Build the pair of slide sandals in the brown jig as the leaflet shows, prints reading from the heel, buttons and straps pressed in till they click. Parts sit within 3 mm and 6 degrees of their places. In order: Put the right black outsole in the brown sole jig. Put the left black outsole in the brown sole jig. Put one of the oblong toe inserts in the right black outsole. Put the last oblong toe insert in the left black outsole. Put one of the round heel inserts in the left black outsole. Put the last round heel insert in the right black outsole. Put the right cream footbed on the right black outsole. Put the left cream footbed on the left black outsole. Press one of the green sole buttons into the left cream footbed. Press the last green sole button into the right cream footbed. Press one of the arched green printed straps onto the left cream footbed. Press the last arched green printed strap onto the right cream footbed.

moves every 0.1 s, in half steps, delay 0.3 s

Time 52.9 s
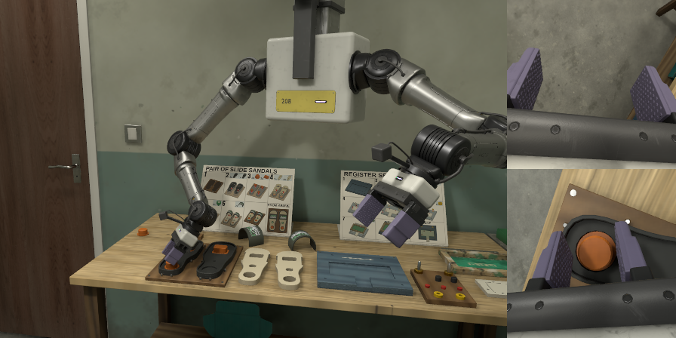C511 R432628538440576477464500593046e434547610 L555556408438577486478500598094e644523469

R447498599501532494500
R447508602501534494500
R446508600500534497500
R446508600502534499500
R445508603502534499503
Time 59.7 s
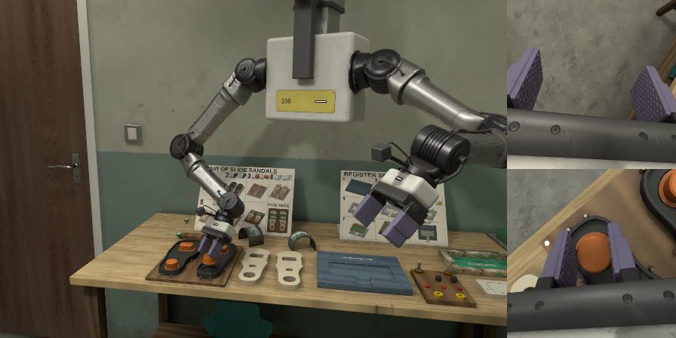C511 R464623532459575449422500562034e437549610 L555556408438577486478500598094e644523469

R500528500
R500522500
R500512500
R500504500
hold
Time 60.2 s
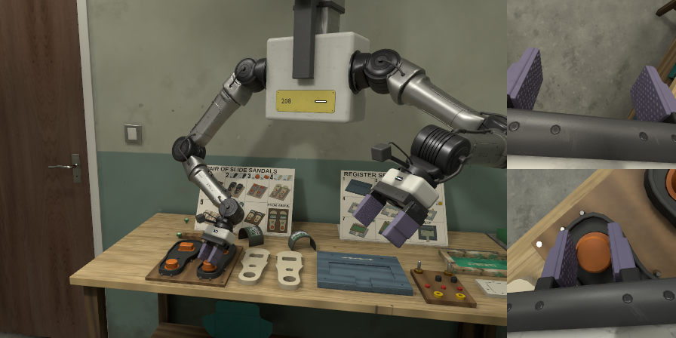C511 R464630532459575449422500563034e439551609 L555556408438577486478500598094e644523469

hold
R500500500500500500512
hold
hold
hold
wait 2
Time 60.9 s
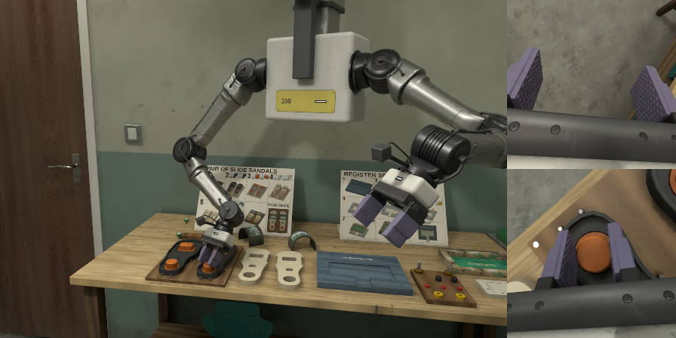C511 R464631532459575449422500563036e440552609 L555556408438577486478500598094e644523469

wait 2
R500482500
R507464500502498499510
R537464502504486499500
R570478506506474498521
R593494509506466498500e507508487
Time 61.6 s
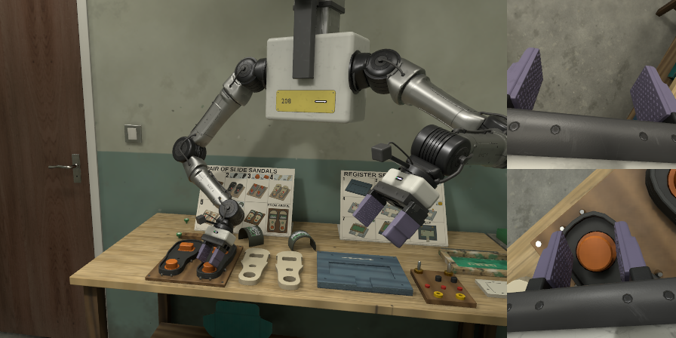C511 R465629532459575449422500562046e439551609 L555556408438577486478500598094e644523469

R597504508505464496518e514514482
R597508508505464496500e518518481
R597508508503464498508
R582506508502470499500
R560504506502476499500
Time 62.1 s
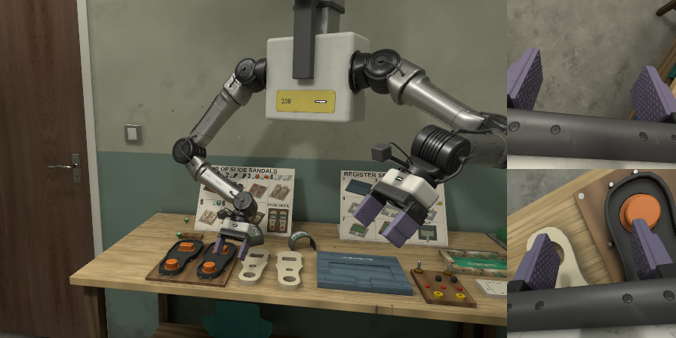C511 R485625534475579444408499540078e440552607 L555556408438577486478500598094e644523469

R532502503502486499500
hold
R500500500
hold
R498504501
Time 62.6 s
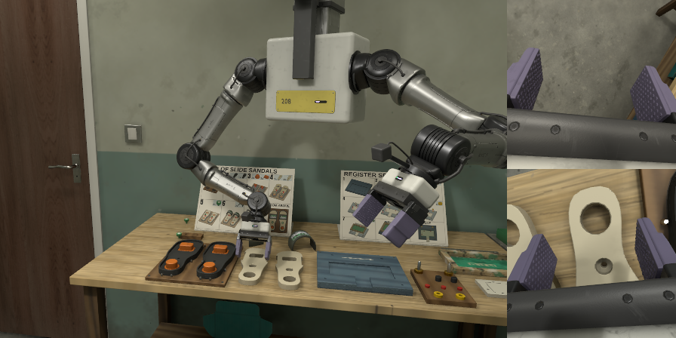C511 R501627535488580441402500520084e444556603 L555556408438577486478500598094e644523469

R497520500
R497540500
R500550500
R501548502
R498530501
hold
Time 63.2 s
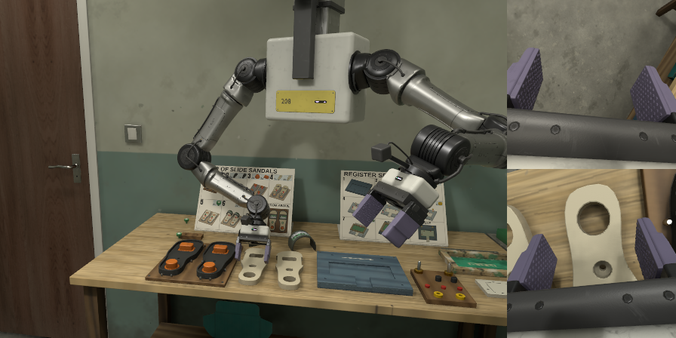C511 R500631535488580441402500520084e446557603 L555556408438577486478500598094e644523469

R500500500
R500500500500500500473
hold
R500500500
hold
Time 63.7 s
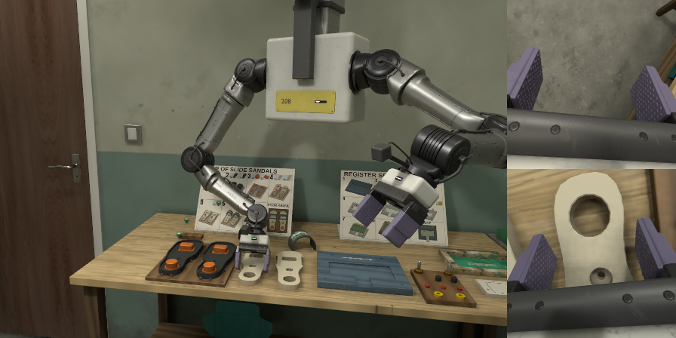C511 R500638535488580441402500520084e448559603 L555556408438577486478500598094e644523469

hold
hold
hold
hold
hold
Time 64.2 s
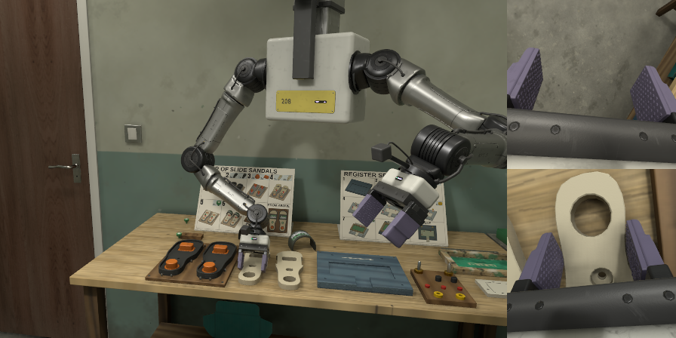C511 R500638535488580441402500520066e449559603 L555556408438577486478500598094e644523469

hold
R500474500
R498446501
R488426501
R474420502
R443444508
R411478513
R394504516
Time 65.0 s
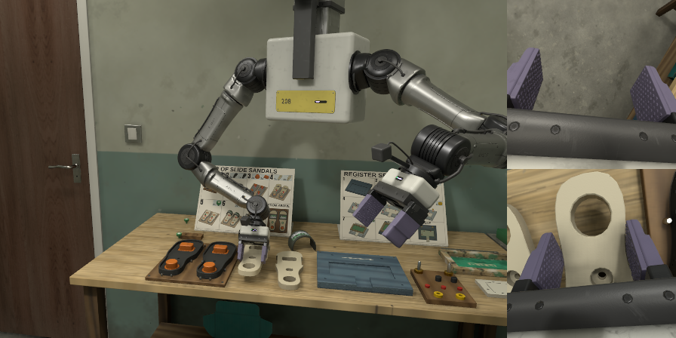C511 R500628536488580441402500520065e444556604 L555556408438577486478500598094e644523469

R394516516
R408518515500498500500
R429514512
R459508506
hold
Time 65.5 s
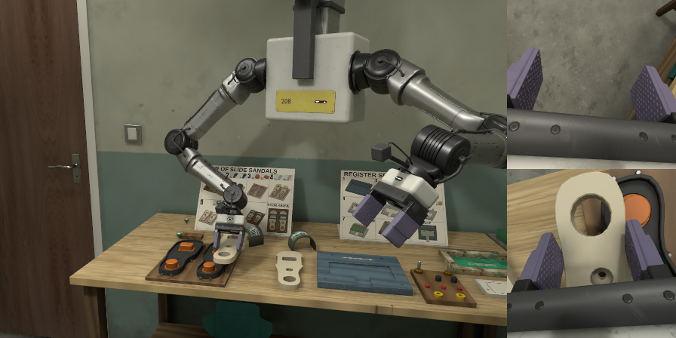C511 R478622539488580441402500520065e431543612 L555556408438577486478500598094e644523469

hold
hold
R501516502e503506490
R501532502
R503536500
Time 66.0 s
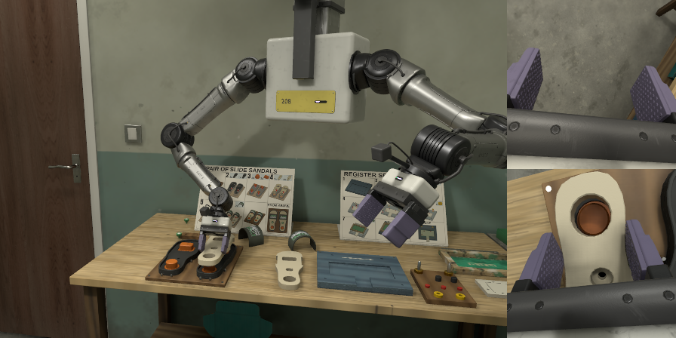C511 R468624540489580441402500519065e427539615 L555556408438577486478500598094e644523469

R501530502
R500518500
hold
hold
hold
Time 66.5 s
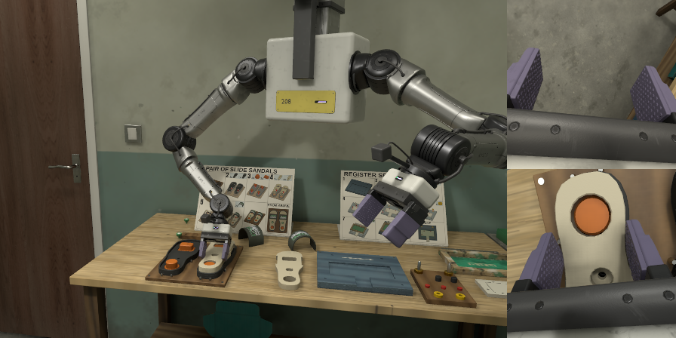C511 R468631541489580441402500519065e430542613 L555556408438577486478500598094e644523469

R500502500500500500512
hold
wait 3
R500500500
hold
hold
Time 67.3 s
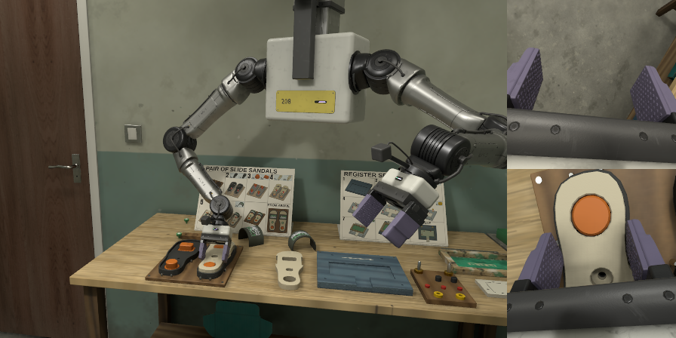C511 R468632541489580441402500519071e430542613 L555556408438577486478500598094e644523469

hold
hold
R503478500
R512458499
R544462491500498500500
R581480483500494500503
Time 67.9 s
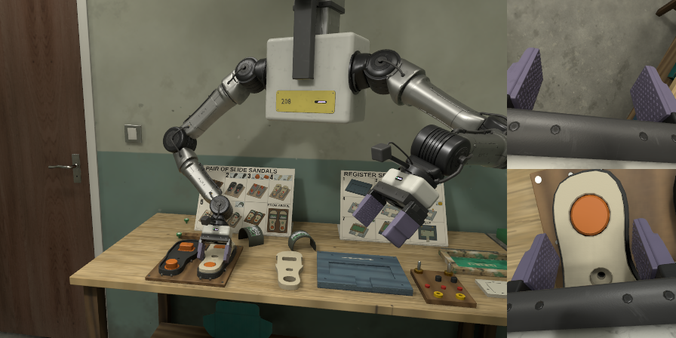C511 R468632541489580441402500519077e430542613 L555556408438577486478500598094e644523469

R603494479499494498500
R604500481497494500500
R602504482498494501500
R603504483498492501504
R605504479497492500500
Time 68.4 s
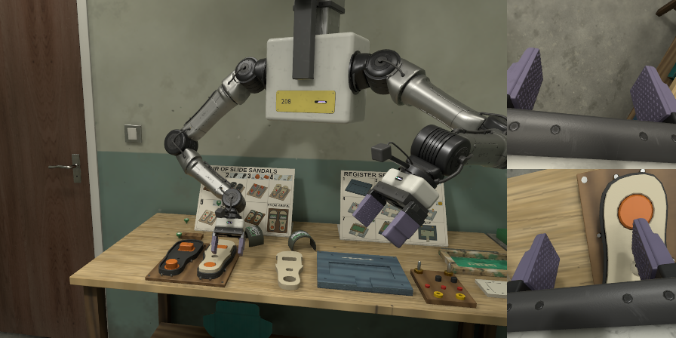C511 R483625538491580440401500516077e433546609 L555556408438577486478500598094e644523469

R601504480497494500500
R601502480500494500500
R602502482500494500500e567534459
R586502484497494500500
R566502487497496500503
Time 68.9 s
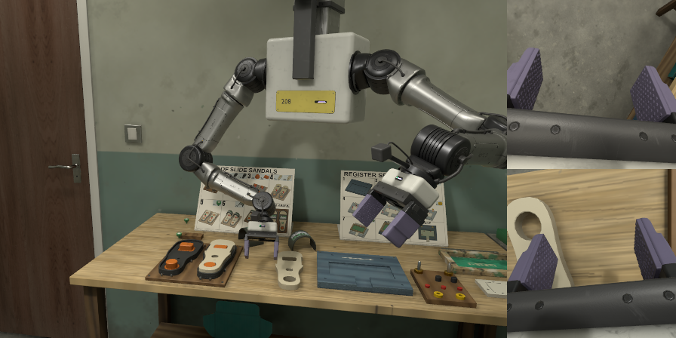C511 R510626533494578438400500510082e449559600 L555556408438577486478500598094e644523469

R536502495500498500500
hold
hold
R498500501500500500503
hold
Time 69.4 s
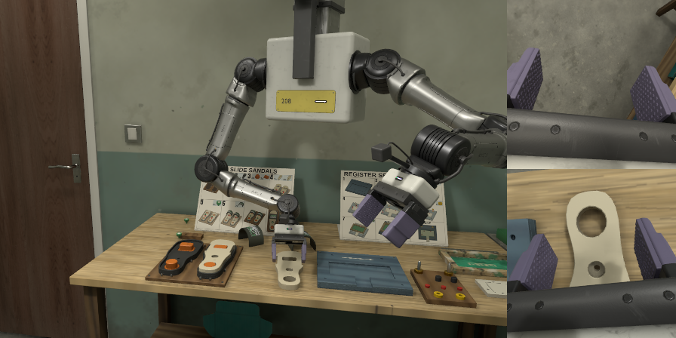C511 R531627529496578437400500506082e463566593 L555556408438577486478500598094e644523469

hold
R498520501500498500500
R497542500
R498552501500498500500
R500546500
R500530500
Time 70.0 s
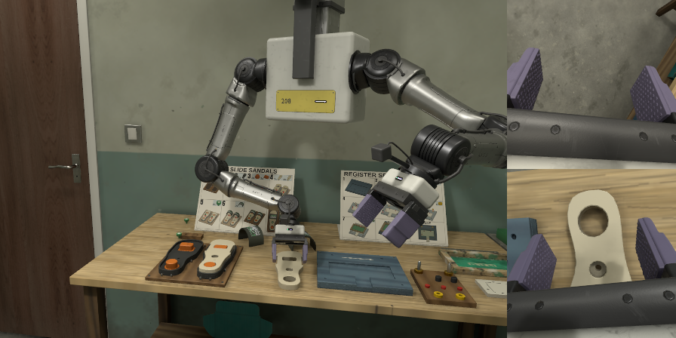C511 R531628529497578437400500505085e463566593 L555556408438577486478500598094e644523469

hold
hold
R498500501502500499472
hold
R500500500500500500500
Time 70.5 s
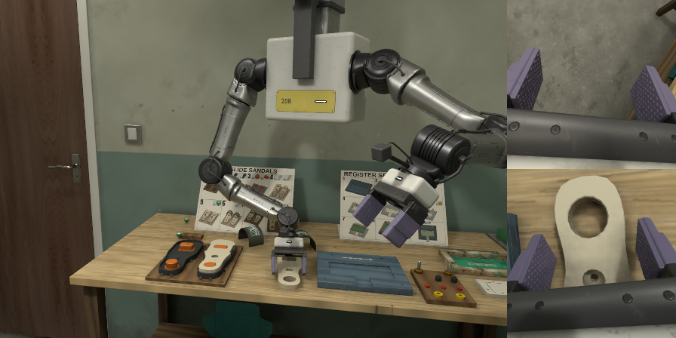C511 R530638529497578437400500504085e466567593 L555556408438577486478500598094e644523469

hold
hold
hold
hold
hold
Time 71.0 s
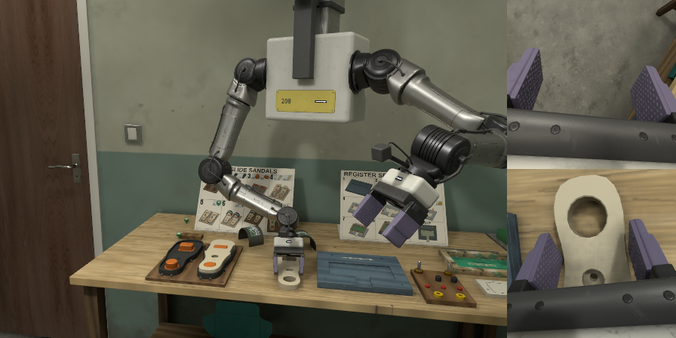C511 R530638529498578437400500504066e466567593 L555556408438577486478500598094e644523469

R500474500
R493450500
R464444505
R430450511500502500500
R407462516
R399474517500502500500
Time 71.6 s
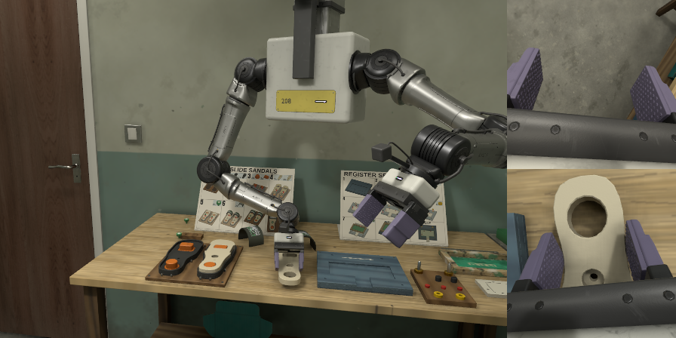C511 R530632529498578438400500504065e464566593 L555556408438577486478500598094e644523469

R397480517
R397482517500502500500
R395484518
R395486518500502500500
R393492519500504500500
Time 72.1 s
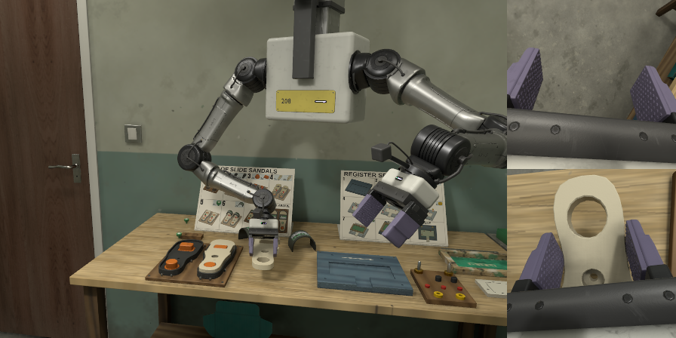C511 R507623533497578438400500505065e444555601 L555556408438577486478500598094e644523469

R395496518
R395500518
R394504516501502502500
R395510518
R395512518500502500500
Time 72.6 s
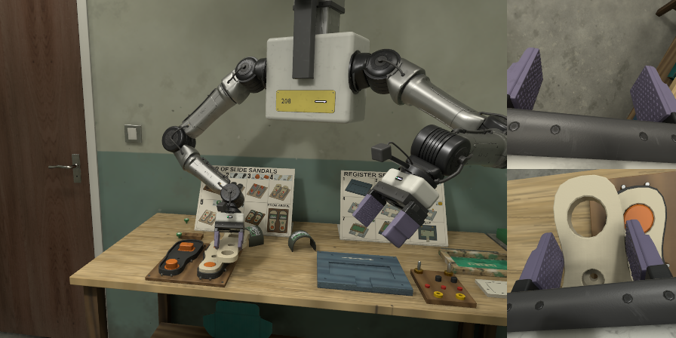C511 R479620538496578438400500508065e428540612 L555556408438577486478500598094e644523469

R393512519500502500500
R398512518
R414510516500502500500
R431508512
R462506509
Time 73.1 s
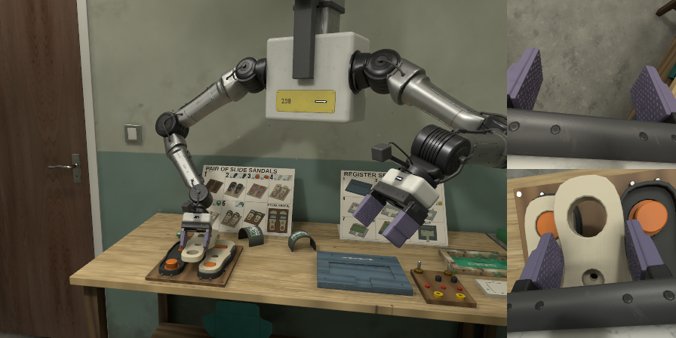C511 R450622543494578438400500509065e421528620 L555556408438577486478500598094e644523469

R487502503
hold
hold
R502516499
R502532499500502500500
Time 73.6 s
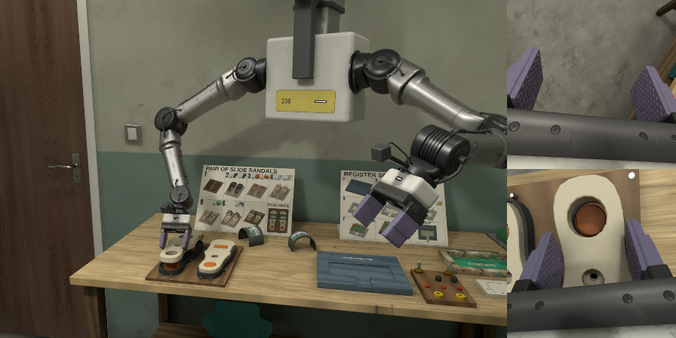C511 R435624546494578438400500510065e420525623 L555556408438577486478500598094e644523469

R502536499
R501530502
R500518500
hold
R502500496500500500500
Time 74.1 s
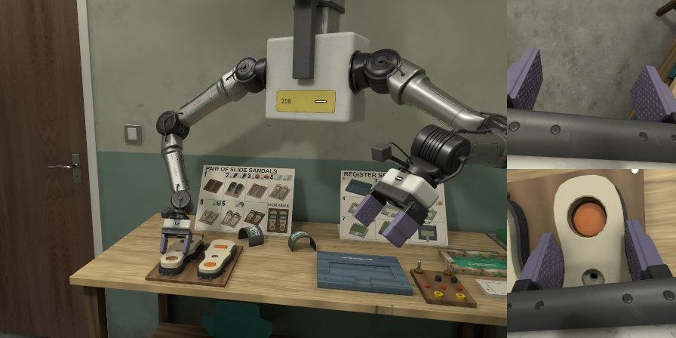C511 R435629545493578438401500511065e422529622 L555556408438577486478500598094e644523469

R500500500
hold
R500500500500500500512
hold
hold
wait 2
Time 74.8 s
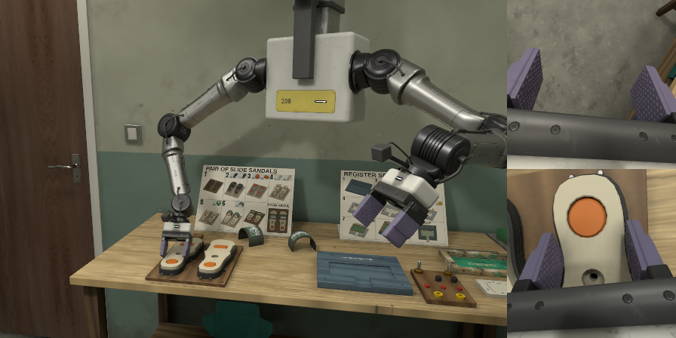C511 R435632545493578438401500511065e423530621 L555556408438577486478500598094e644523469

hold
hold
hold
R498476504500502500500
R497456515502508499492
R486462554508528497500e482456529
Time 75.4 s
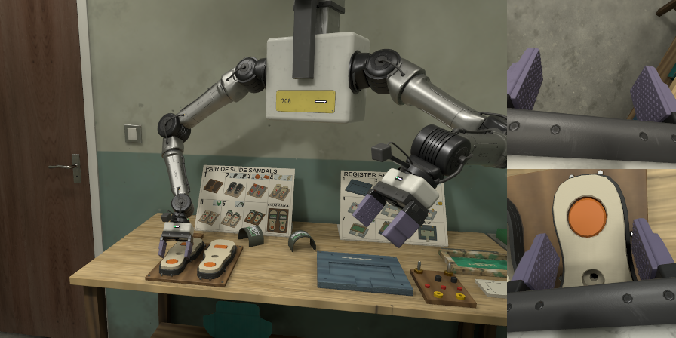C511 R435632545493578438401500511077e423530621 L555556408438577486478500598094e644523469

R481484593512550493485
R480498611512560493500
R478502615512564496483
R477502614507564500500
R478502613504564502493
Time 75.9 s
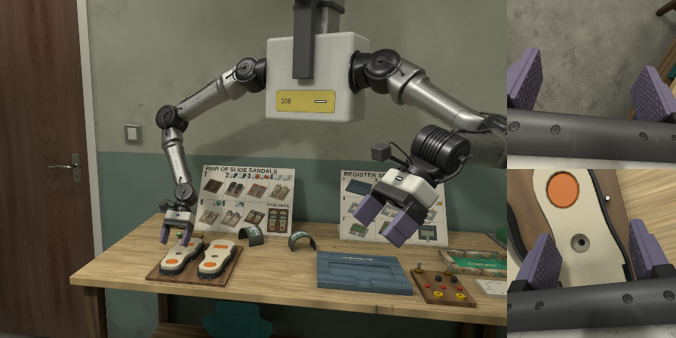C511 R432625559481582446407502536067e420523627 L555556408438577486479500598094e644523469

R479502614502564503500
R478502613499564506493
R478502615497564510500
R478502613497562512495
R482500597496554511500
